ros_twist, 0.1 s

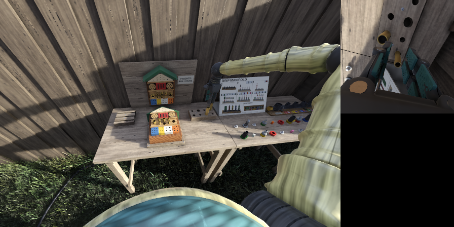R 750 -513 156, 1 0 -100, 99 -14 1, 33. Base. Camera 131 -24 668, 72 -20 -67, -27 -96 0

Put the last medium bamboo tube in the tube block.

twist: {linear: {x: 0.018, y: -0.099, z: -0.032}, angular: {x: 0.00, y: 0.00, z: 0.00}}
gripper: {position: 0.033}
cmd_vel: {linear: {x: 0.000, y: 0.000}, angular: {z: 0.00}}
